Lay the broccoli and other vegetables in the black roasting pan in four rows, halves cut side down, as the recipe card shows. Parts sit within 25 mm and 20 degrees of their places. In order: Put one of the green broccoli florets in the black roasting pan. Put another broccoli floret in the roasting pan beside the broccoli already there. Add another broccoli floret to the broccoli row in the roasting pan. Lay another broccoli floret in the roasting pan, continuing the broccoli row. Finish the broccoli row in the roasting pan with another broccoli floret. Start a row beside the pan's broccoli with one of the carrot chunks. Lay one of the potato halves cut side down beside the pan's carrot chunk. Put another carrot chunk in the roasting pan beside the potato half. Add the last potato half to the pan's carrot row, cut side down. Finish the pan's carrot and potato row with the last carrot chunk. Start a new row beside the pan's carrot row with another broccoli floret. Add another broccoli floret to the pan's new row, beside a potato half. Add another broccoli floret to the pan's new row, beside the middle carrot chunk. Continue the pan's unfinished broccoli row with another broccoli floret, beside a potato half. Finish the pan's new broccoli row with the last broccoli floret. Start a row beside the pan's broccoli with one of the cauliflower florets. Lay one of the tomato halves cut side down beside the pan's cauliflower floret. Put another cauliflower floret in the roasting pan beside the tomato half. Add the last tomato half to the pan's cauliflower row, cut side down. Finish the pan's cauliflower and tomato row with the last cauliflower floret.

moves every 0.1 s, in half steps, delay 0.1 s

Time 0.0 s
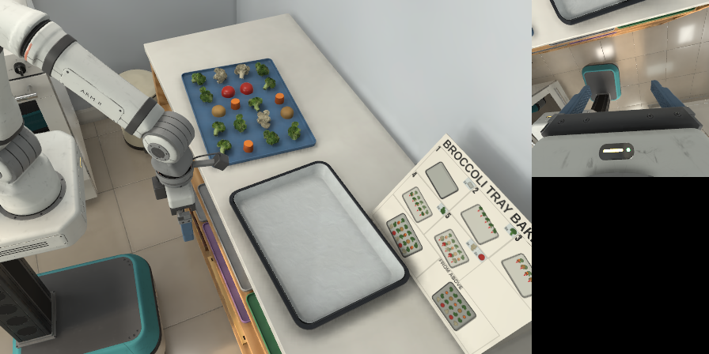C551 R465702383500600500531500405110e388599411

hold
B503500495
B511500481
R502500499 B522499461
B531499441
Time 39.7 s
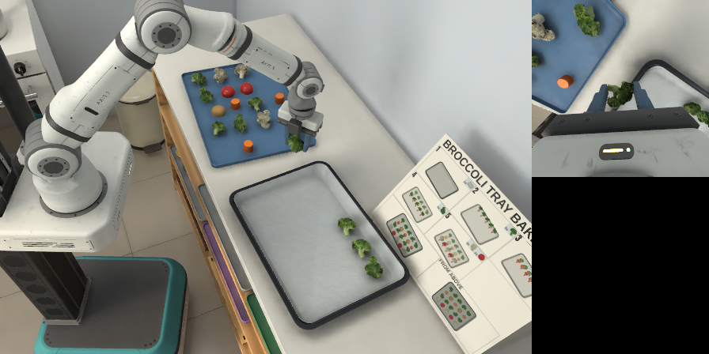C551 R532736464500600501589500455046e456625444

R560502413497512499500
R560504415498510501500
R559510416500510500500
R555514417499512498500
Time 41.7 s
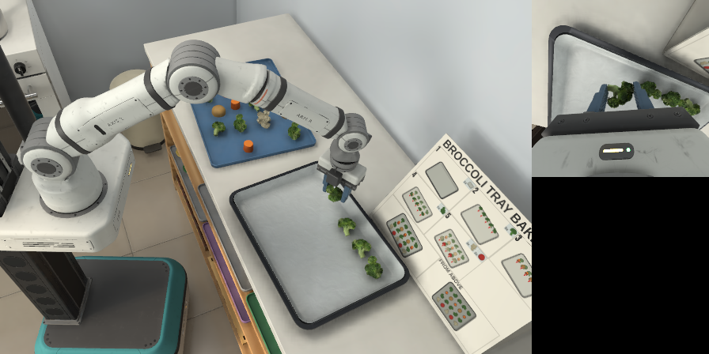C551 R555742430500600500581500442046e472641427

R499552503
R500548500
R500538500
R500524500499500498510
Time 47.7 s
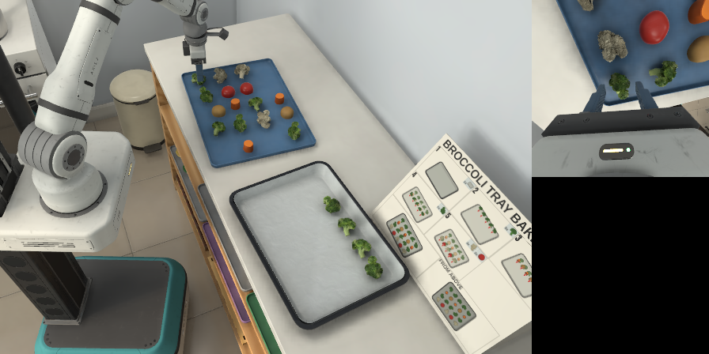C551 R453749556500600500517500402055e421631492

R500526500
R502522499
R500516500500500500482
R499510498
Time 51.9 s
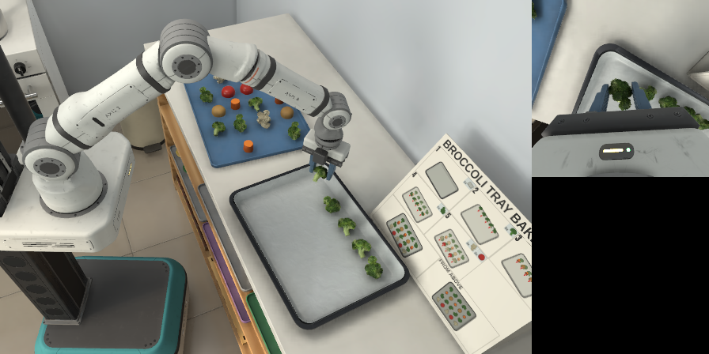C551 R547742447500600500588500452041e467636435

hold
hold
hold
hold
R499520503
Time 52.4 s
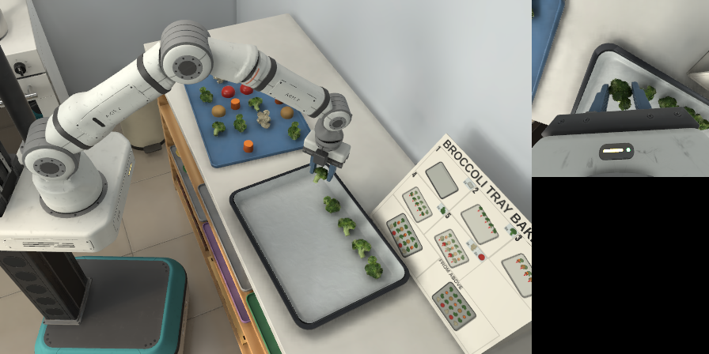C551 R547742447500600500588500452041e467636435

R499540503
R501552502
R500548500
R498536501
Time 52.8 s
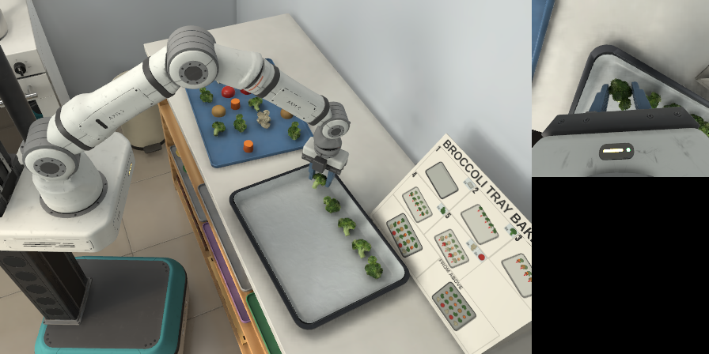C551 R547751447500600500588500452041e470639435

R500524500500500500510
R500514500500500500509
hold
hold
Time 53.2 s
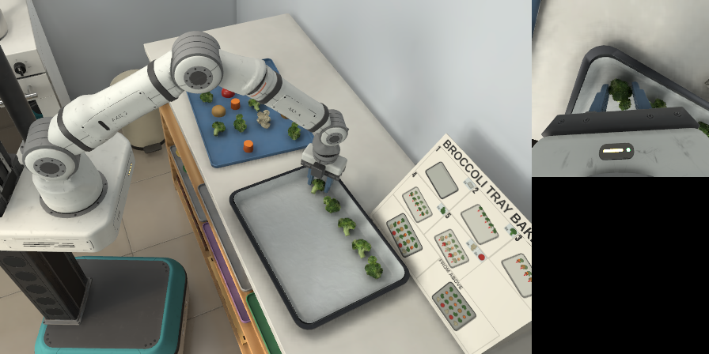C551 R547756447500600500588500452046e472642436

hold
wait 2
R500484500
R498466501
R492438507
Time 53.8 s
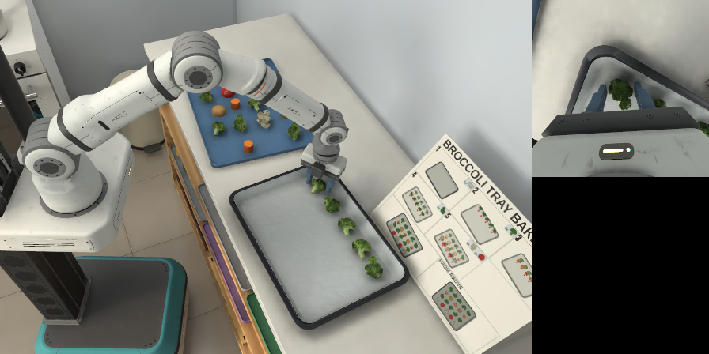C551 R547754447500600500588500452050e471642436

R480422521
R463430547
R443452573500500500494
R434472587500502500500
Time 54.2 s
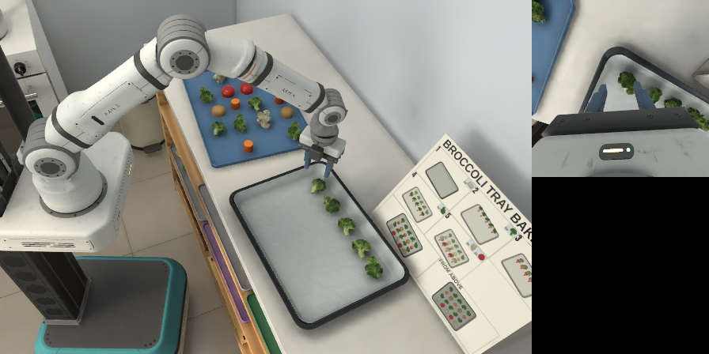C551 R543741452500600500588500452050e465633437

R430484589
R428494589501504502500
R429498591
R429500591500504500500
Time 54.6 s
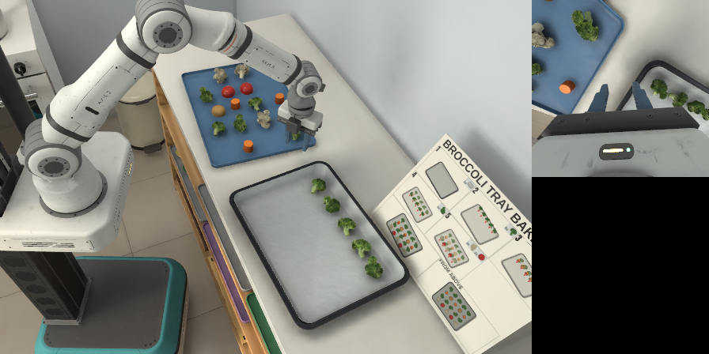C551 R526737473500600500586500450044e453624448

R428500589
R428500589501502502500
R429500591501504502500
R429502591
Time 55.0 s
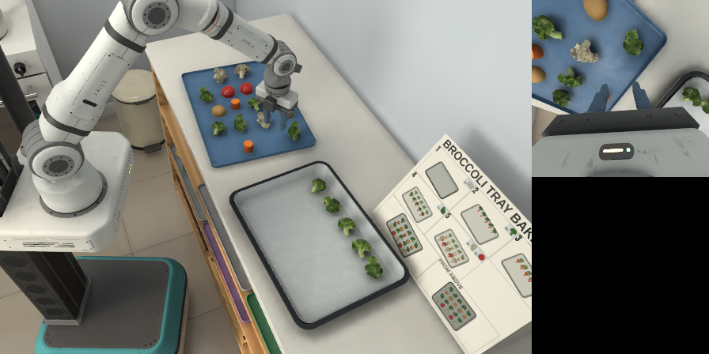C551 R513737490501600500586499448044e447622455

R428502589501504502500
R430504589
R430508589500502500500
R435514585500504500500
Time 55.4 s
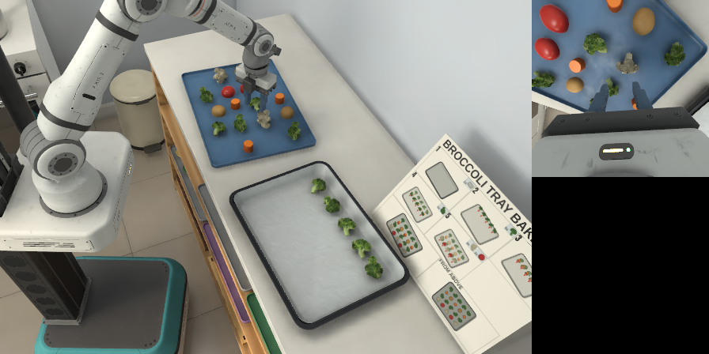C551 R498737510500600500584500446044e441621464

R442518575
R457522554503502501500
R472520533
R487512516500502500500
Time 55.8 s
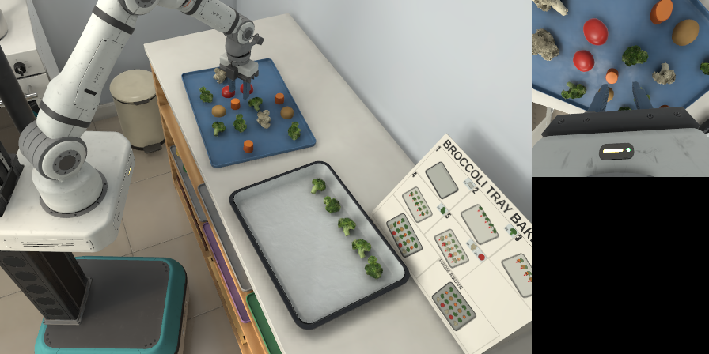C551 R486741525500600500583500444044e436624473

R494506507
hold
R500500500
hold
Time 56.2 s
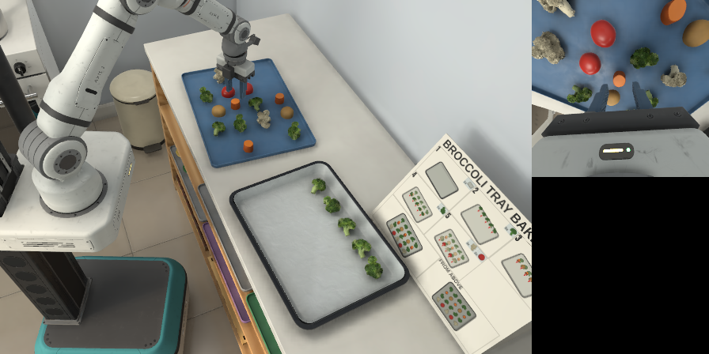C551 R484743527500600500583499444044e436625475

R500500500
R500504500
R498518501
R497536499
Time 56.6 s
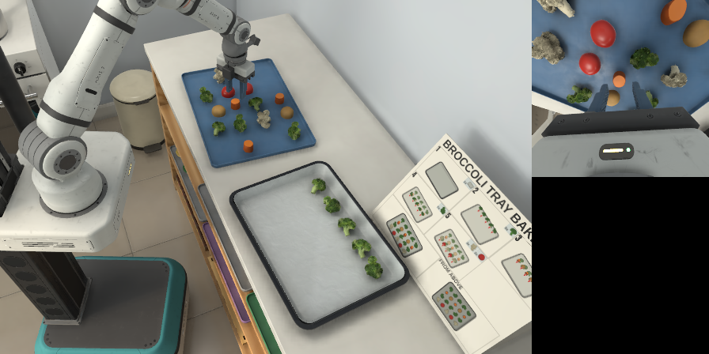C551 R484744528500600500583500444044e436625475

R497546499
R500546500
R500536500
R500524500500500500482
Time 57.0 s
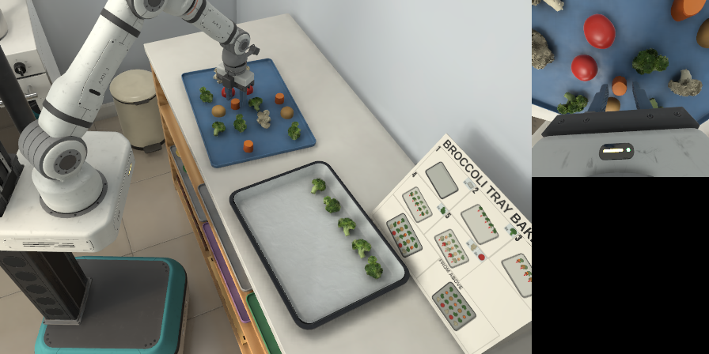C551 R484753527500600500583500444044e438629478

R500512500
hold
hold
hold
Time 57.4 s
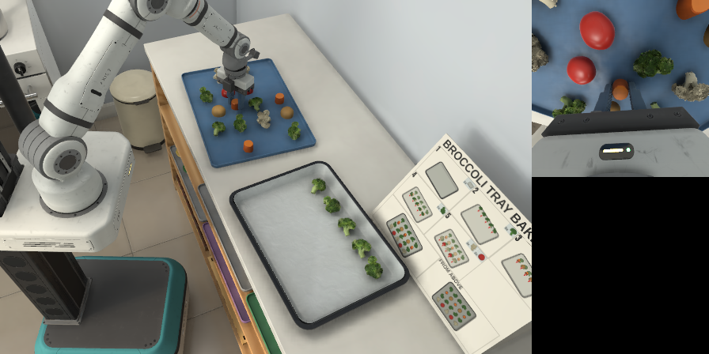C551 R484755527500600500583500444029e439631479

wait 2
R500484500
R499466498
R503438490
R510418477
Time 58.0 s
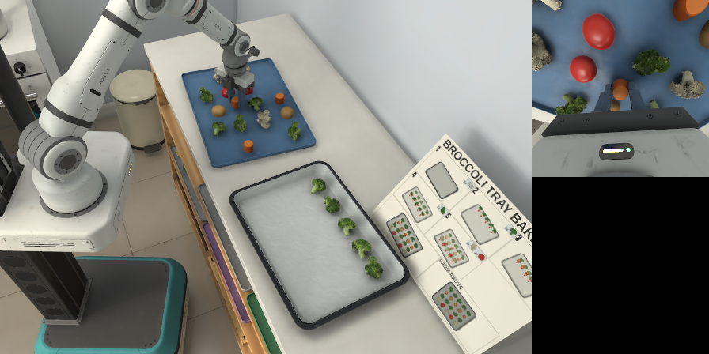C551 R484750527500600500583500444029e437627476

R527424450
R542446423
R552470405501502502500
R554484400
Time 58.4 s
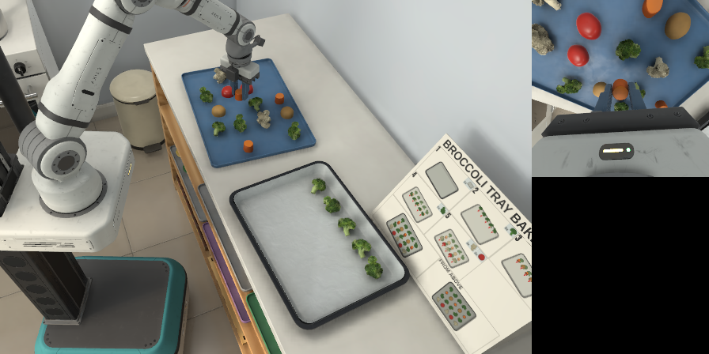C551 R489737517500600500583500444029e436620468

R556494398500502500500
R556498398499502498500
R556500398
R554500398497502499500
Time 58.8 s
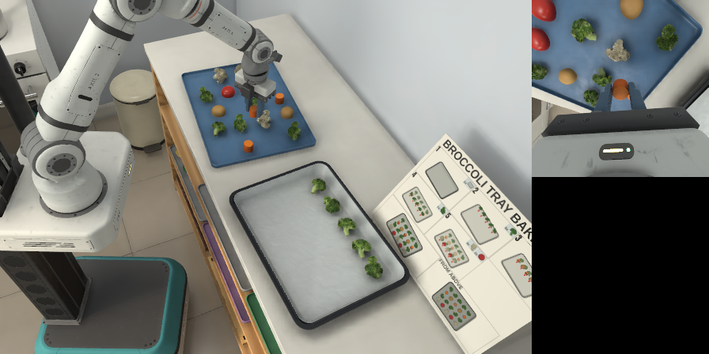C551 R501735496500600501582501442029e441617456

R554500398
R556500398500502500500
R556500399500502500500
R556500398
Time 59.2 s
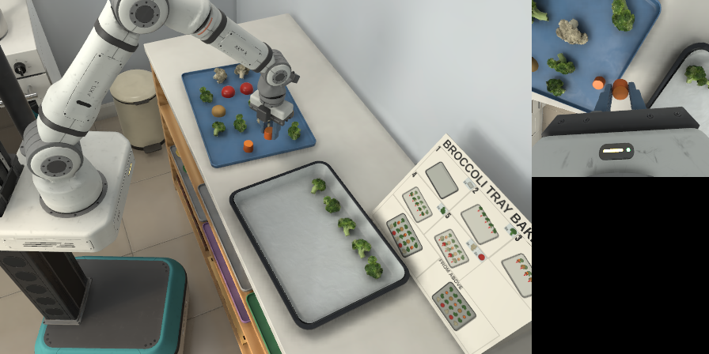C551 R512735474500600501581501441029e446618446

R554498398497502499500
R554498398
R554500400499502498500
R554500400
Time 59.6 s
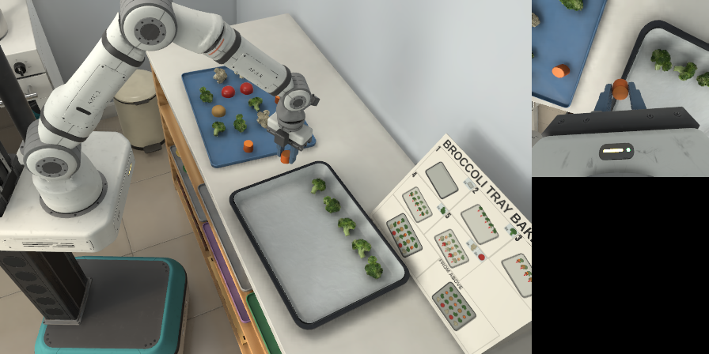C551 R526735450500600500580500440029e454621434

R554498398500502500500
R554498398
R554500398499504498500
R554500398
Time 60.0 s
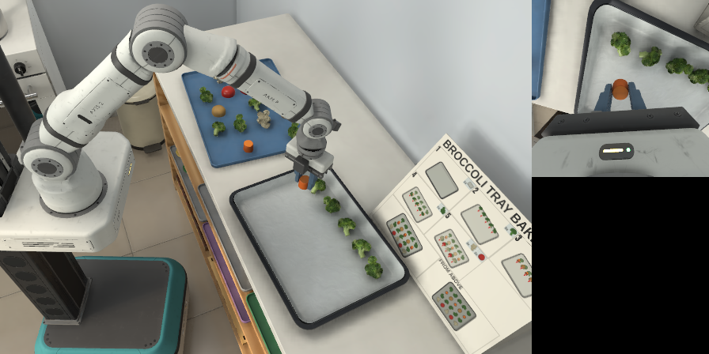C551 R536735431499600501579501439029e459625426

R554500398
R556500398498502501500
R554502398
R554504400499502498500
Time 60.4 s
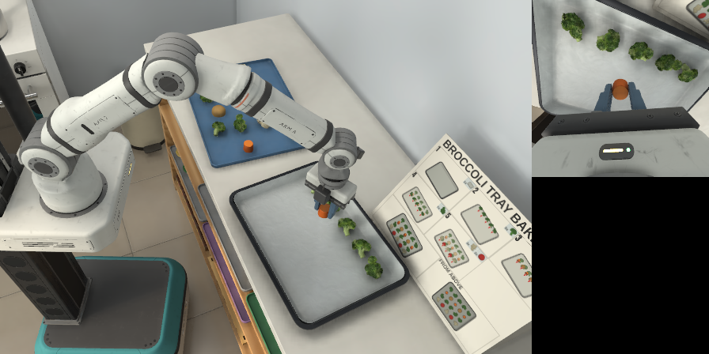C551 R549735406499600500578501438029e468636413

R554506400499502498500
R553512401
R546520412
R539522426499502498500
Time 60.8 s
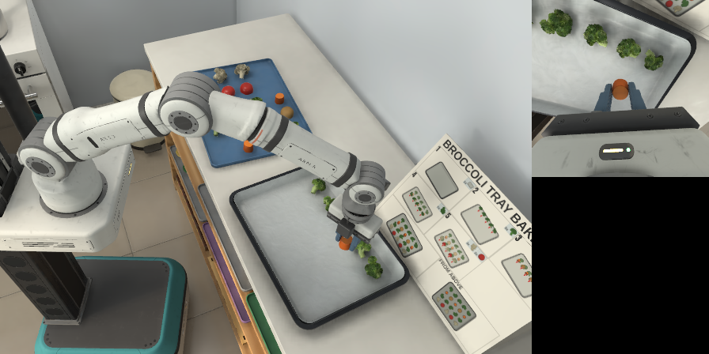C551 R559737388500600500578500437029e473646405

R527522450
R515518472
R506510489
R500502496500500500500
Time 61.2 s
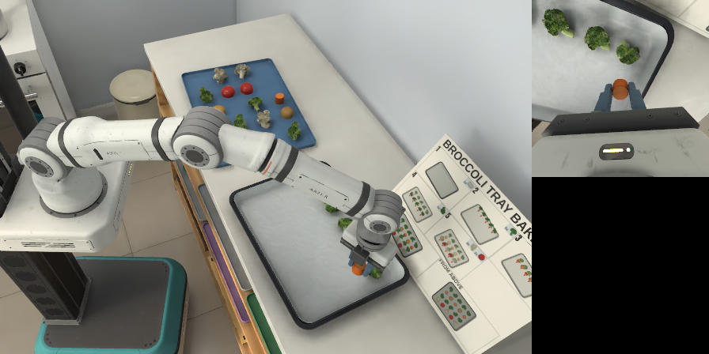C551 R565742376500600500577500436029e478659399

hold
hold
hold
hold
R499520503
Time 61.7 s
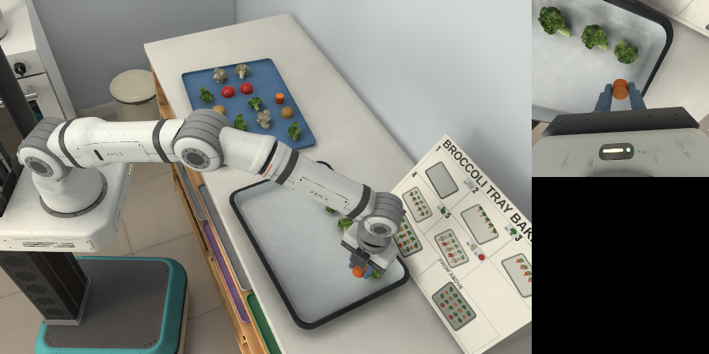C551 R565742375500600500577500436029e478659399

R499540503
R501552502
R500548500
R500538500
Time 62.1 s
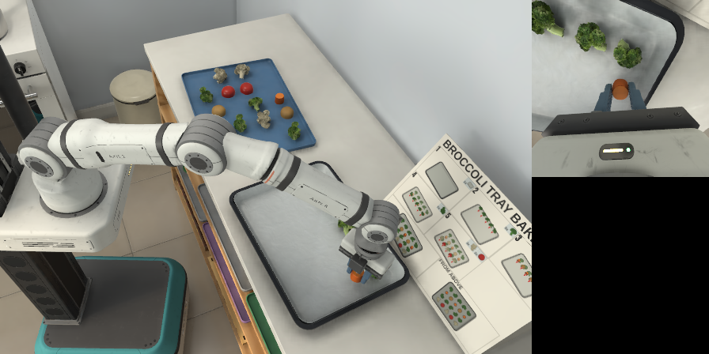C551 R565752376500600500577500436029e480663398

R500526500500500500510
R500512500500500500508
R500504500
hold
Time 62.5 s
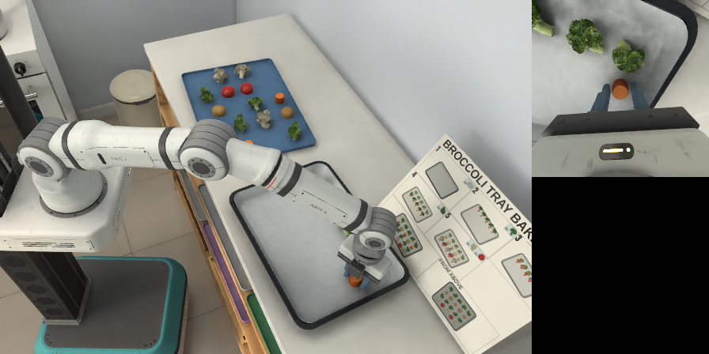C551 R565755376500600500577500436037e480665398

hold
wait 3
R499484498
R498466501
R493438509
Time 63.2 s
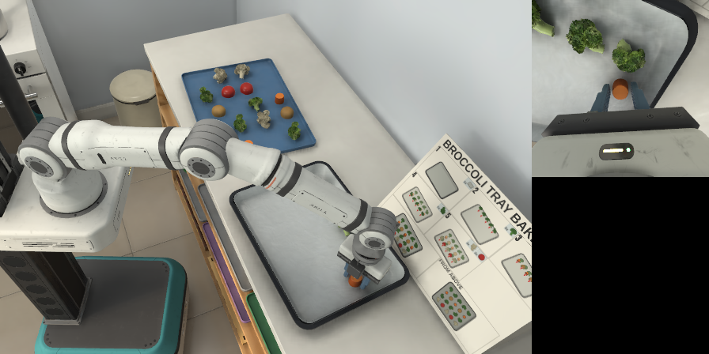C551 R565754376500600500577500436037e480665398

R484424524
R468430548
R450450574500502500520
R442470591
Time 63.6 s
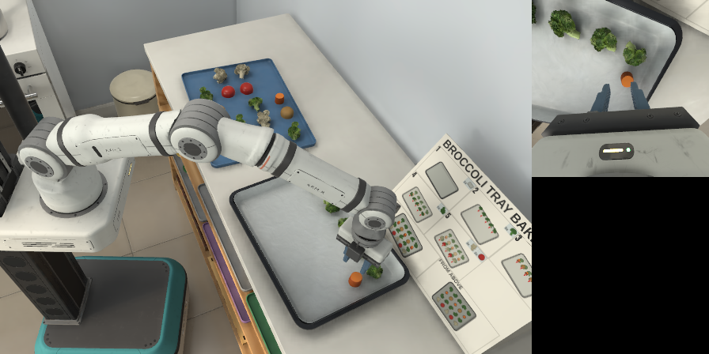C551 R562741381500600500577500436037e476652402

R439484594500504500500
R438494592
R437498595501502502500
R437500595501504502500
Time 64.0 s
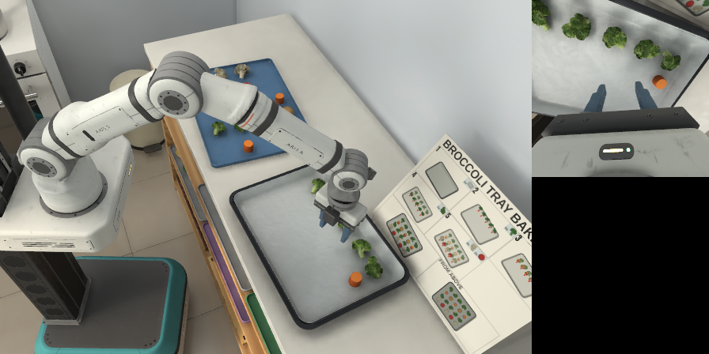C551 R547737403501600500575499434057e465632414

R437500595
R437498595501502502500
R437498595501504502500
R439500594
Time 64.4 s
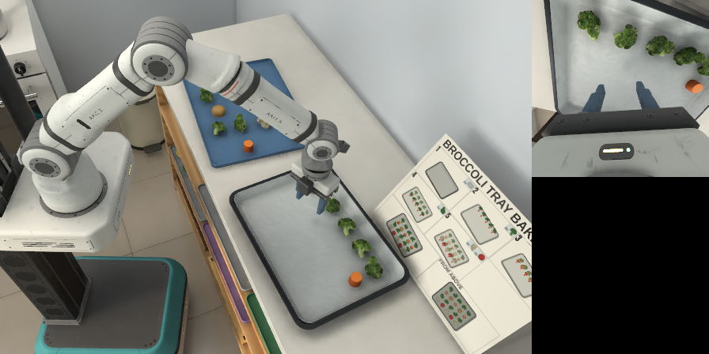C551 R534736423500600500574500433057e457623424

R439500594
R437500595502504499500
R437500595
R437500595501504502500
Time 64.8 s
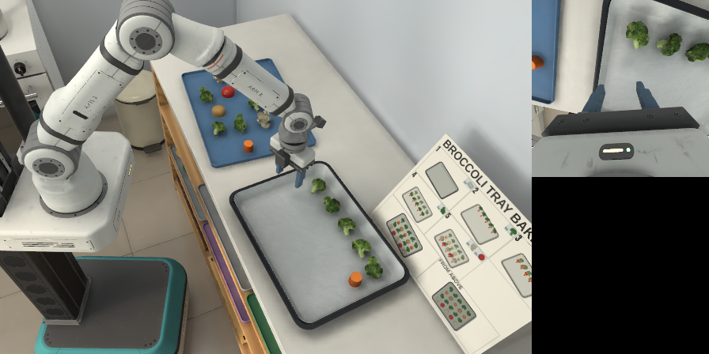C551 R522737441501600500572499431057e451618431

R440500596
R440498596501502502500
R437498595500504500500
R437500595
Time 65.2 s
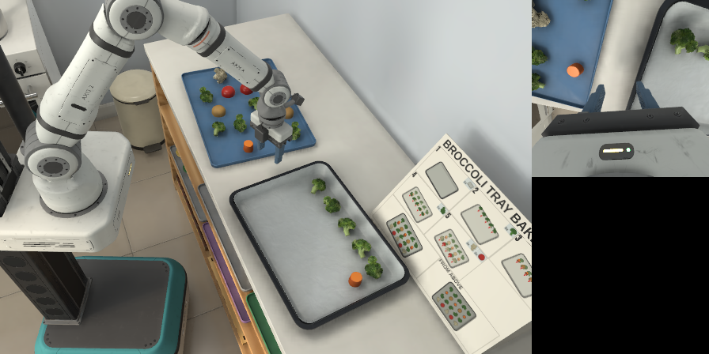C551 R509737461500600500571500429057e444615441

R437500595503502501500
R437500595503504501500
R436500593
R437500595500502500500
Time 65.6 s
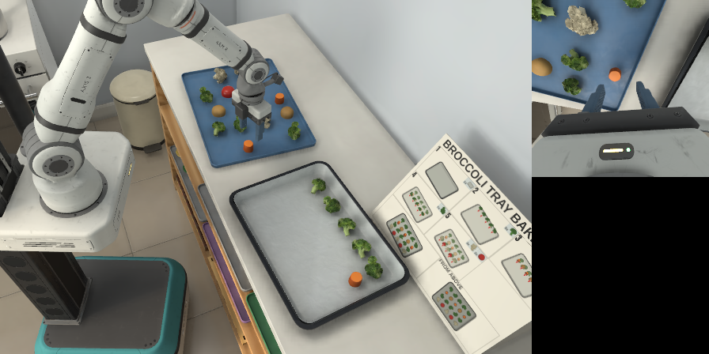C551 R496737481500600500569500427057e437613450

R439502594501502502500
R439506594501504502500
R439510594
R443514588502504499500
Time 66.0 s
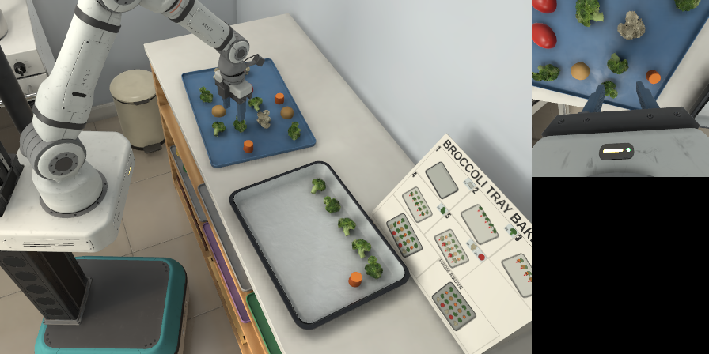C551 R483737501500600499567499426057e432613459

R449518577
R464520556501502502500
R478518535501502502500
R488514518
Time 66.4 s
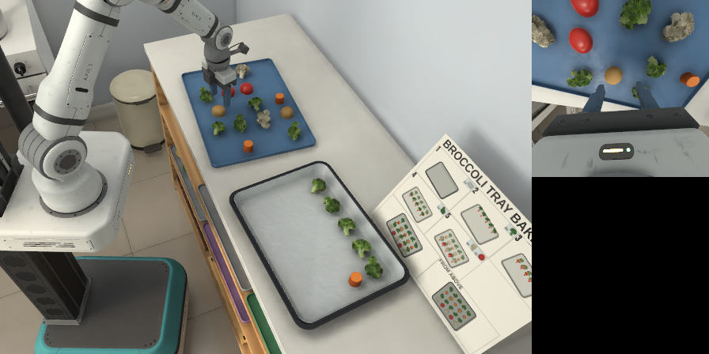C551 R472741518500600499565499424057e428617470

R494506507
R498502501
hold
R500500500
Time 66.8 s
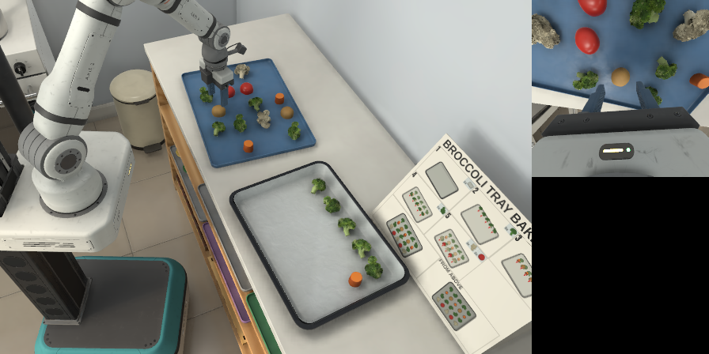C551 R471743520500600500565500424057e428617470

hold
R500502500
R502520499
R502540499
R500550500
R500548500
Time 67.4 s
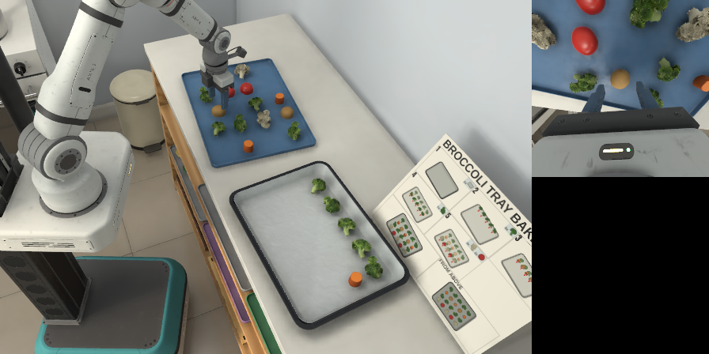C551 R471747520500600500565500424057e430619472

R500536500
R500524500500500500481
R500512500
R500506500
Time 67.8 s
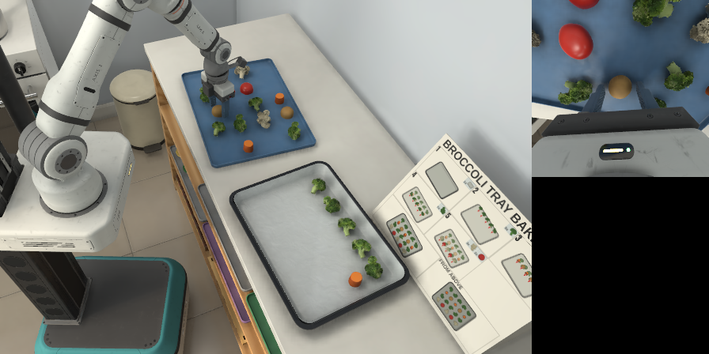C551 R471755520500600500565500424057e433624476

hold
hold
hold
hold
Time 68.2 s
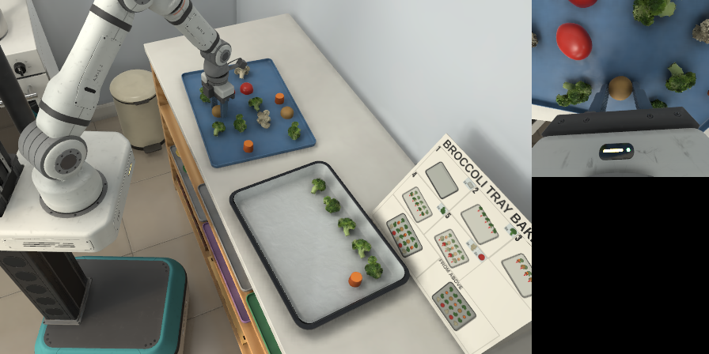C551 R471756520500600500565500424043e433624476

hold
R499486498
R499466498
R503438492
R510420483
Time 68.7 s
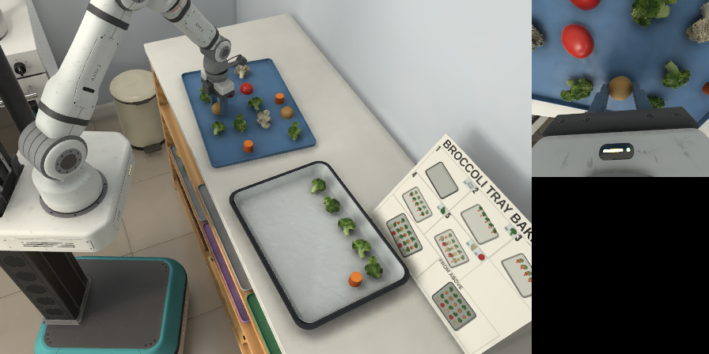C551 R471749519500600500565500424043e431620473

R528426456
R547446429
R560468413
R563482410
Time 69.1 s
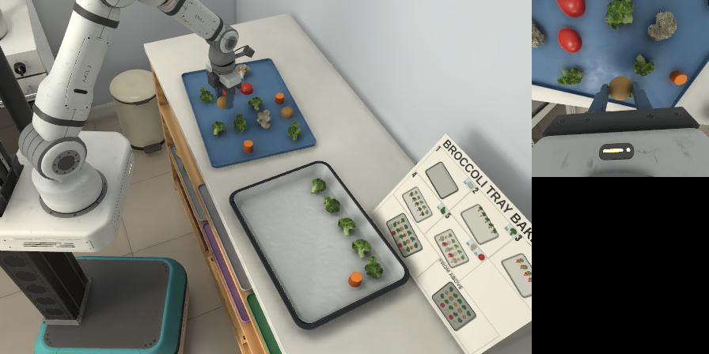C551 R480737506500600500565501424043e430613461

R562492408
R564496407499498498500
R563498405
R563500405
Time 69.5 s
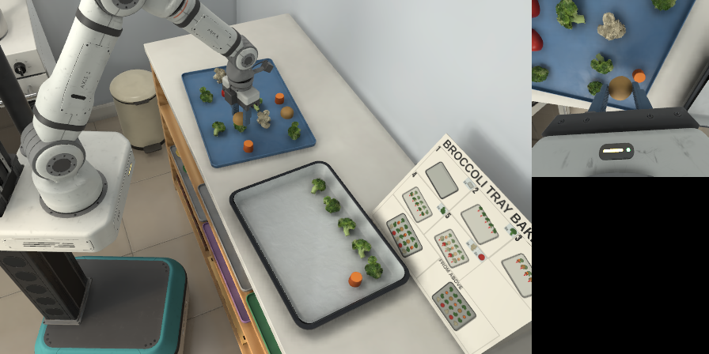C551 R492736489500600501566501425043e434612454

R564500407
R564500407
R562500408
R562500408499498498500
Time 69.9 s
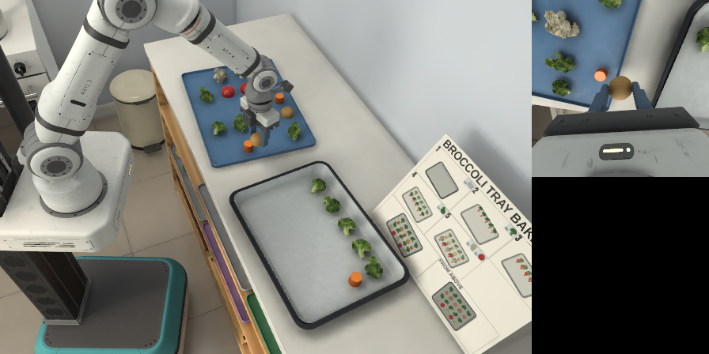C551 R506736467500600501566501425043e442614443

R561500406
R563498405
R563498405
R562500408498498501500
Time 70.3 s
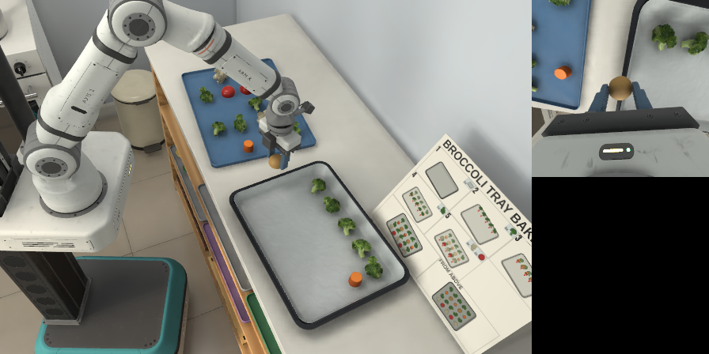C551 R520736447500600501566500425043e449617434

R562500408
R562500408
R562500408
R562500408
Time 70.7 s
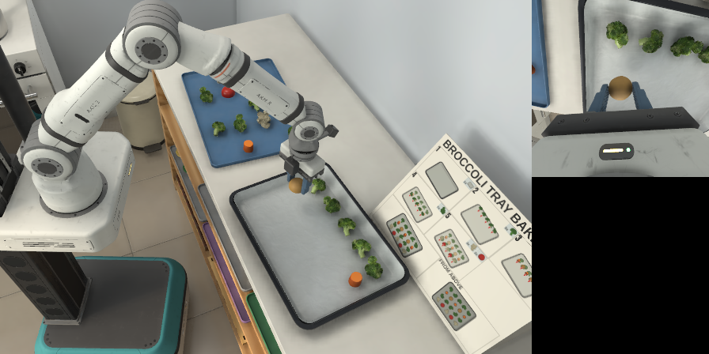C551 R531736429499600500567501426043e455622427

R562502408
R561504406499498498500
R562508408
R561512411
